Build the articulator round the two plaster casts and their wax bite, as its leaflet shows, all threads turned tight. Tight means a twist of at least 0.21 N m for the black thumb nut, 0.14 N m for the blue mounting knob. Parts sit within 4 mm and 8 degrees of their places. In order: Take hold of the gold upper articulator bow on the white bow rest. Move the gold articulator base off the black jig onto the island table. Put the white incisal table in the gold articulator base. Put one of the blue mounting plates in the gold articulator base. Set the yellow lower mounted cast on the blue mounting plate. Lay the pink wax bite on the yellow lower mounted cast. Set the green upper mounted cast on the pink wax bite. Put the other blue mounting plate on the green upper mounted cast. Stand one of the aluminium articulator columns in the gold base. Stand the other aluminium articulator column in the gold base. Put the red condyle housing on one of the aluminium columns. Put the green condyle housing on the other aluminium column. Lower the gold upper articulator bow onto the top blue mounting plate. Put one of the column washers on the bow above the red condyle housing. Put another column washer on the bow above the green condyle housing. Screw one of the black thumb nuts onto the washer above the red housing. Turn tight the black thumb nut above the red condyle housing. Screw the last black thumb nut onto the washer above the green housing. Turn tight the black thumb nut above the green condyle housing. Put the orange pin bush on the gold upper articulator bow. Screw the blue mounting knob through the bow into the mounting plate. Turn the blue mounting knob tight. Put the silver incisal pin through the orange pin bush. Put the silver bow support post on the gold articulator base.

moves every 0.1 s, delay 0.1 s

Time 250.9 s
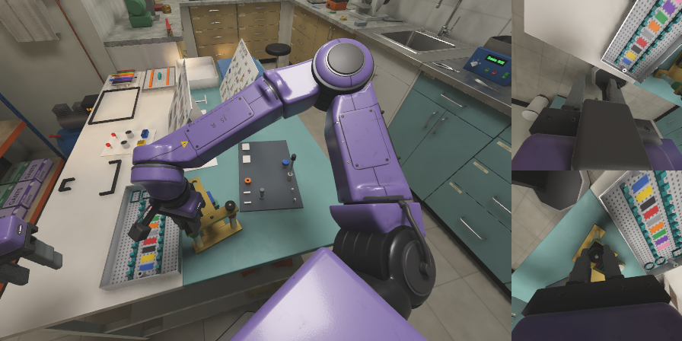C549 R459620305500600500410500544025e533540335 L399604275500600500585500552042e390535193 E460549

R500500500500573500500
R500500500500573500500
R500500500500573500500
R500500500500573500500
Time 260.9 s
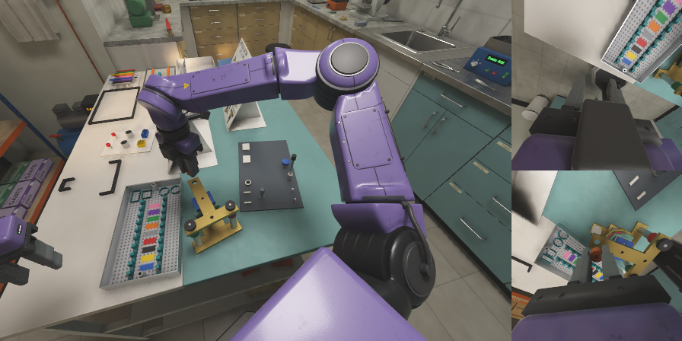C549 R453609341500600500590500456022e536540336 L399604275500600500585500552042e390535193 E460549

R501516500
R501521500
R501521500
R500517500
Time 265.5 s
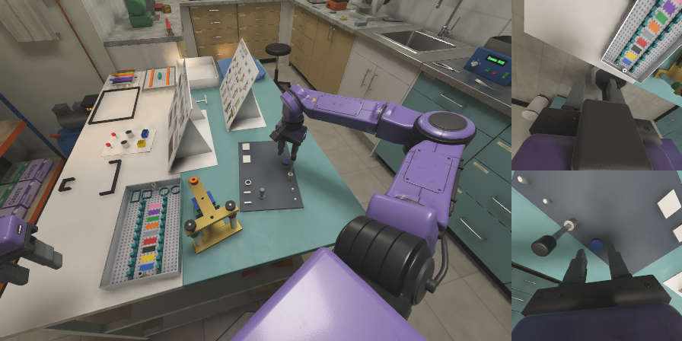C549 R527634384500600500414500551040e590568328 L399604275500600500585500552042e390535193 E460549

R500519500
R500526500
R500525500
R500520500
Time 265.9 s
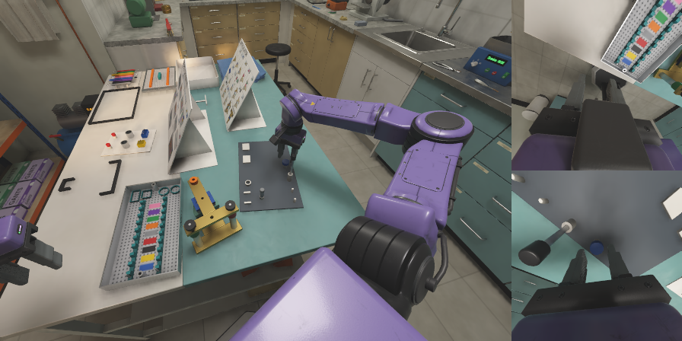C549 R527640384500600500414500551040e589568329 L399604275500600500585500552042e390535193 E460549

R500514500
R500508500
hold
hold
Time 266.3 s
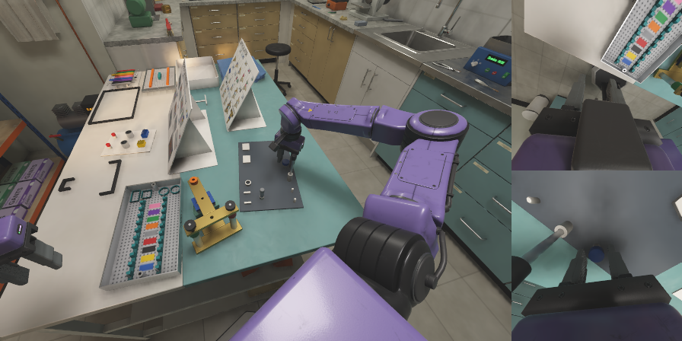C549 R527645384500600500414500551040e588568330 L399604275500600500585500552042e390535193 E460549

hold
R500500499500500500481
hold
hold
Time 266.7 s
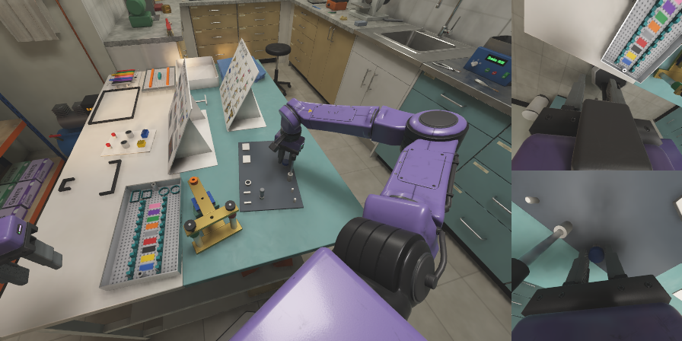C549 R527645384500600500414500551027e588568330 L399604275500600500585500552042e390535193 E460549

hold
hold
R500500500500500500492
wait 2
R500491500
R499480499
R492466494500498500500
R483458486500497500500
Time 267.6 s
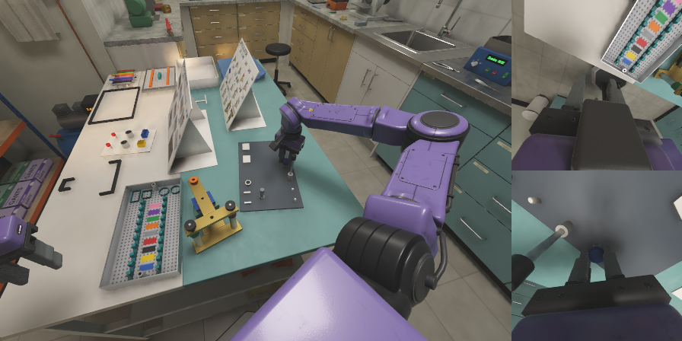C549 R527641383500600500414500551027e589568329 L399604275500600500585500552042e390535193 E460549

R469460474500494500500
R457468463500492500500
R449476456499489500500
R446479454499488500500
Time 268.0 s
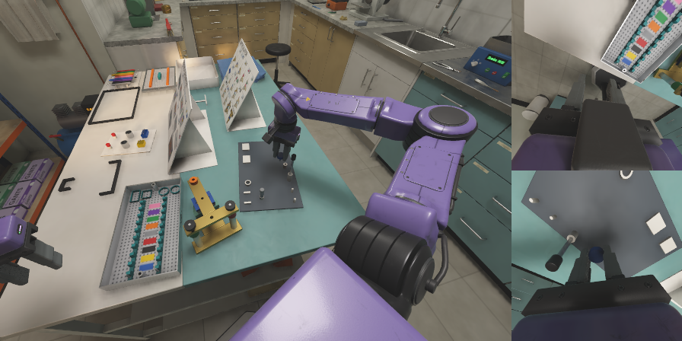C549 R517628375500600501411500545027e586561330 L399604275500600500585500552042e390535193 E460549

R445480454499487501500
R445480453500486501500
R445480453500486501500
R445480453499486501500
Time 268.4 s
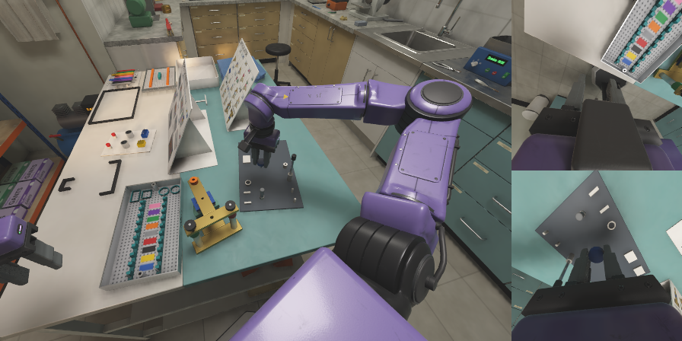C549 R499621359501600501405500531027e575550333 L399604275500600500585500552042e390535193 E460549

R444481453499486501500
R444481453499487501500
R445481453499487501500
R447481454499489501500
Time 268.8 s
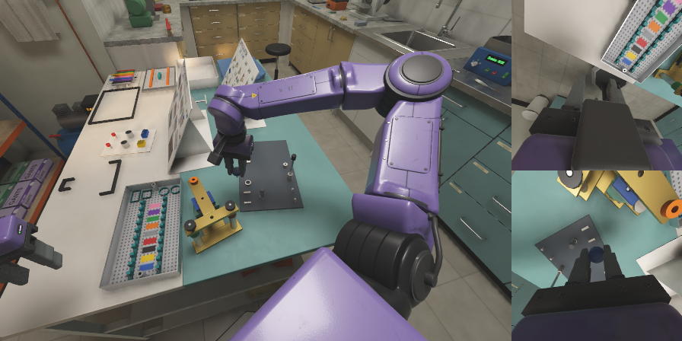C549 R480615343501600501401501515027e559541335 L399604275500600500585500552042e390535193 E460549

R453483460499491501500
R461486467499493501500
R472490477499495501500
R482494485
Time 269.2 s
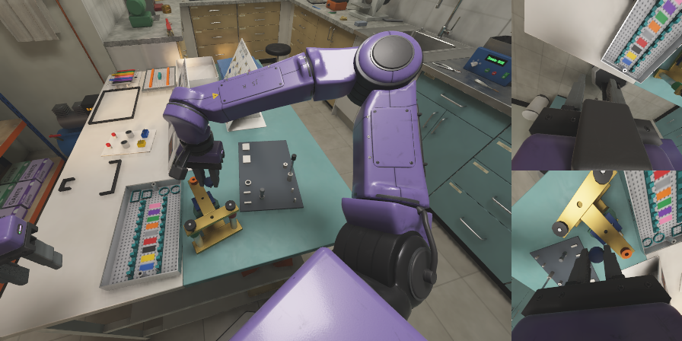C549 R465609330501600500400501505027e546536334 L399604275500600500585500552042e390535193 E460549

R491497492
R496499497
hold
hold
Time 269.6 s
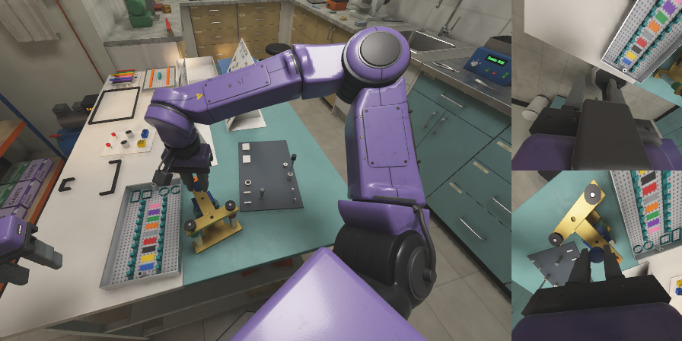C549 R462608327500600500400500503027e544536333 L399604275500600500585500552042e390535193 E460549

hold
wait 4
R500509500501500500500
R500517500
R501522500
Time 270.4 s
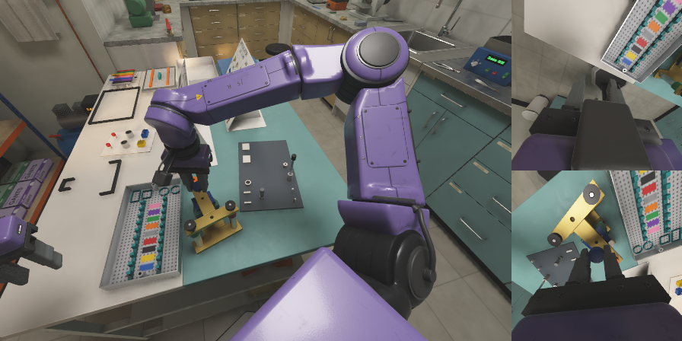C549 R462610327500600500400500503027e543537334 L399604275500600500585500552042e390535193 E460549

R500519500
R501515500
R500512500
R500508500
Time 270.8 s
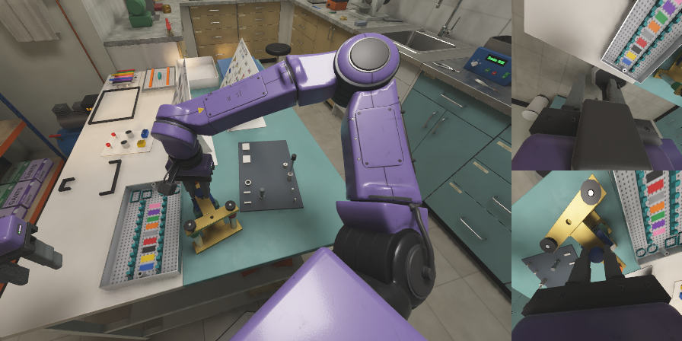C549 R462616327500600500400500503027e542539335 L399604275500600500585500552042e390535193 E460549

R500504500
hold
hold
R500502500
R500504500
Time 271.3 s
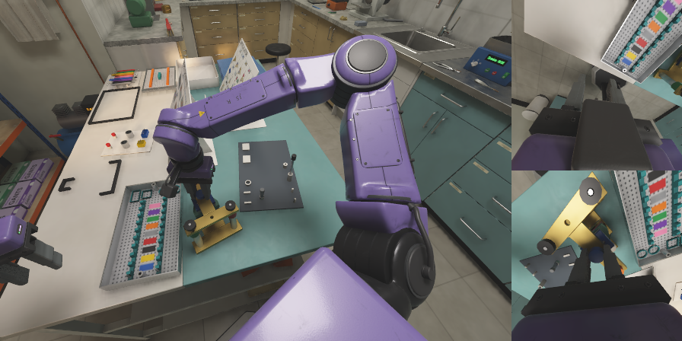C549 R462617327500600501400500503027e542539335 L399604275500600500585500552042e390535193 E460549

hold
hold
hold
hold
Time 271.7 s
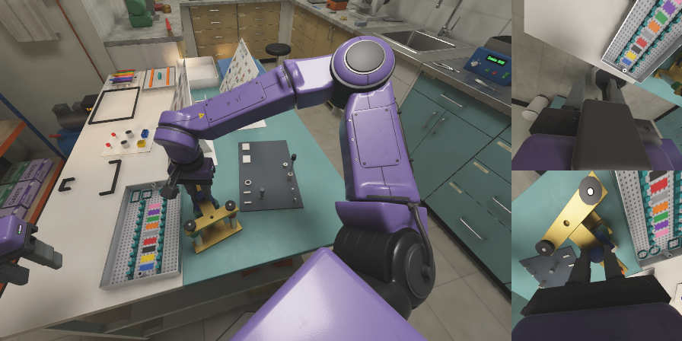C549 R462619327500600500400500503027e542539336 L399604275500600500585500552042e390535193 E460549

R500500500500524500500
R500500500500548501500
R500500500500567501500
R500500500500571501500
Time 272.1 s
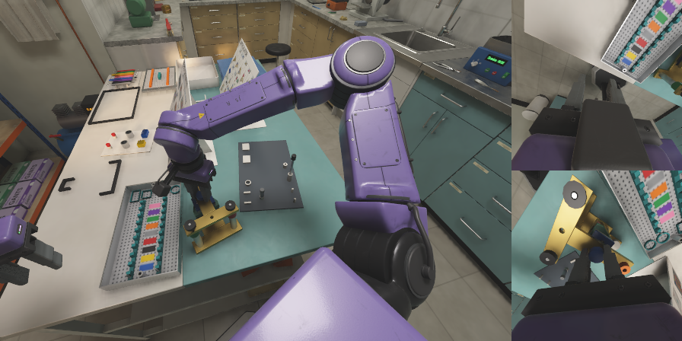C549 R462619327500600500410500544027e541539336 L399604275500600500585500552042e390535193 E460549

R500500500500572501500
R500500500500572501500
R500500500500573501500
R500500500500573500500e499496498
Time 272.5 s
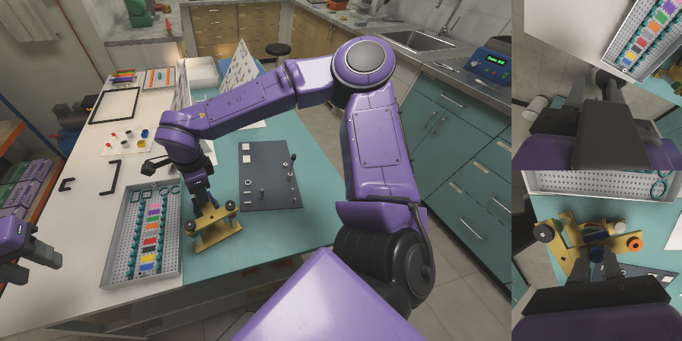C549 R462619327500600500474500597027e542540336 L399604275500600500585500552042e390535193 E460549

R500500500500573500500
R500500500500573500500
R500500500500573500500
R500500500500573500500
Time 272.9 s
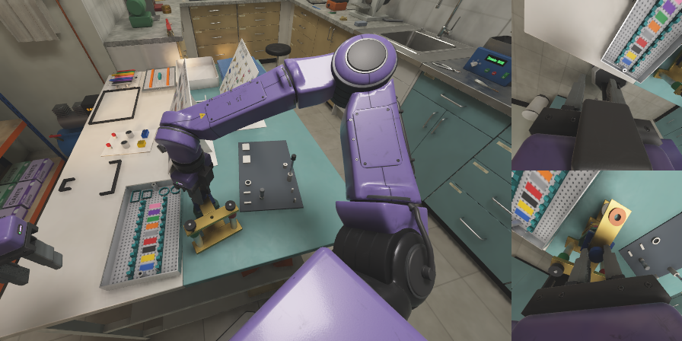C549 R462619327500600500557500583027e542539335 L399604275500600500585500552042e390535193 E460549

R500500500500573500500
R500500500500573500500
R500500500500573500500
R500500500500573500500
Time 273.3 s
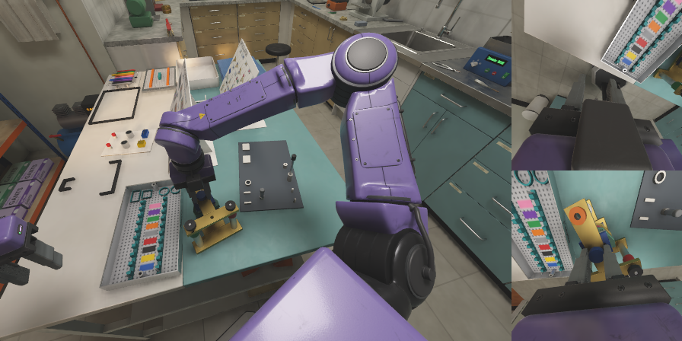C549 R462619326500600500599500511027e542538335 L399604275500600500585500552042e390535193 E460549

R500500501500573500500e498495496
R500500501500573500500
R500500501500573500500
R500500501500572500500
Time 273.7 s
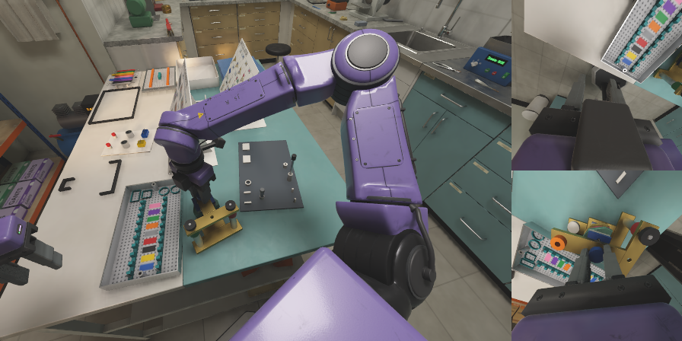C549 R462619327500600500573500432027e541536334 L399604275500600500585500552042e390535193 E460549

R500500501500567501500
R500500501500559501500
R500500501500540500500
hold
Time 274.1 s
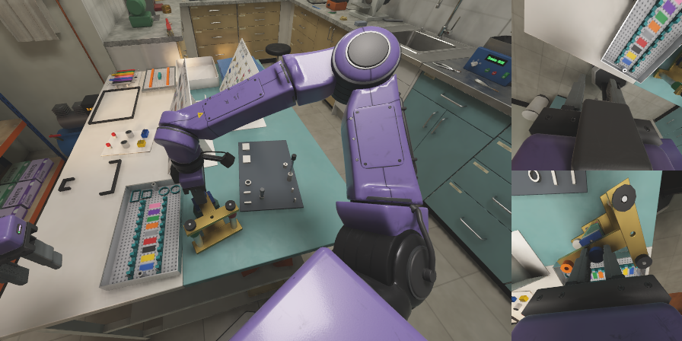C549 R461619327499600500511500401027e541536333 L399604275500600500585500552042e390535193 E460549

hold
hold
hold
R501500500500500500510
R501500500500500500509
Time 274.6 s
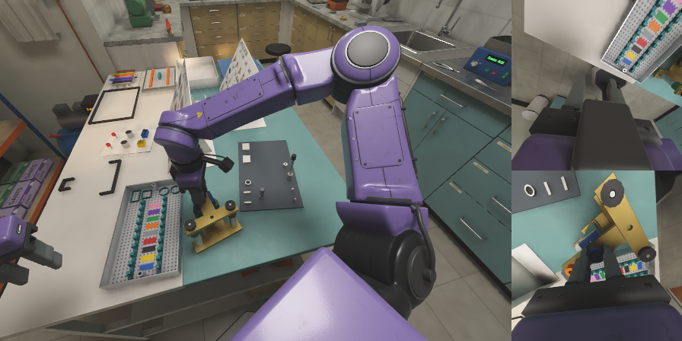C549 R461619327500600500506500400027e541536333 L399604275500600500585500552042e390535193 E460549

hold
hold
R500499500500488500500
R500499500500467500500
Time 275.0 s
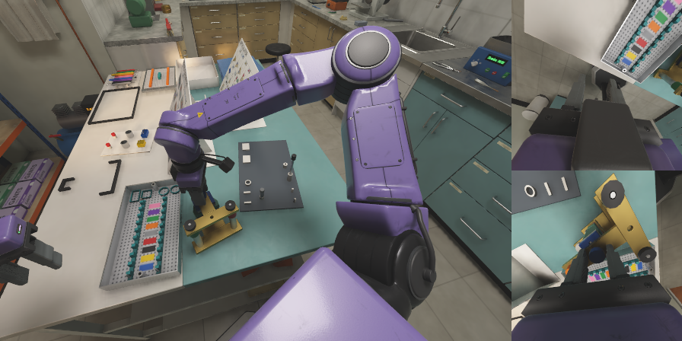C549 R462619327500600500508500400036e541536333 L399604275500600500585500552042e390535193 E460549

R500499500500446500500
R501500500500435500500
R500500500500431500500
R500500500500431500500
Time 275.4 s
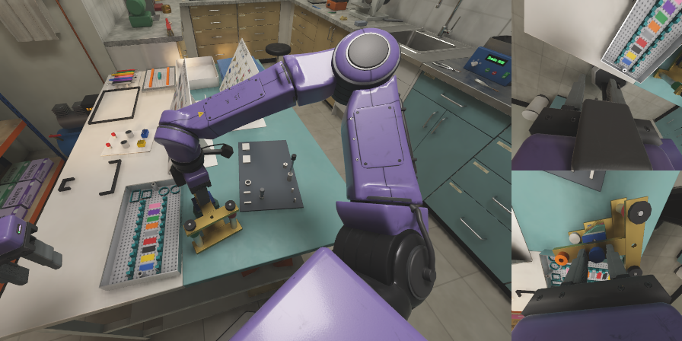C549 R462618327500600500569500428036e541537334 L399604275500600500585500552042e390535193 E460549

R500500500500431500500
R500500500500431500500
R500500500500431500500
R500500500500431500500
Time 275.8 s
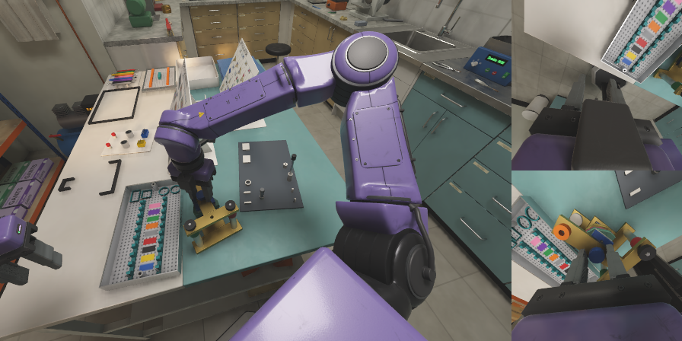C549 R462618327500600500600500501036e541538335 L399604275500600500585500552042e390535193 E460549

R500500500500431500500
R500500500500431500500
R500500500500431500500
R500500500500431500500e501499500
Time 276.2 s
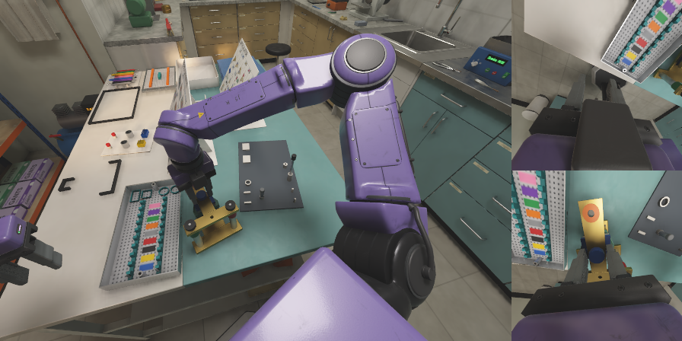C549 R462619327501600500568500573036e541539335 L399604275500600500585500552042e390535193 E460549

R500500500500431501500
R500500500500430501500
R500500500500430500500
R500500500500431500500
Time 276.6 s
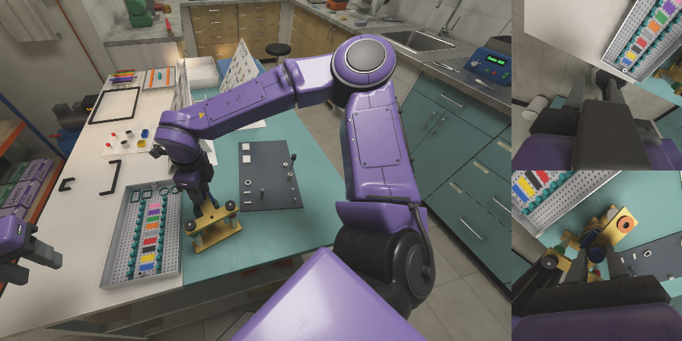C549 R462619327500600500493500600036e542539335 L399604275500600500585500552042e390535193 E460549

R500500500500431500500
R500499500500431500500
R501499500500431500500
R501500500500431500500
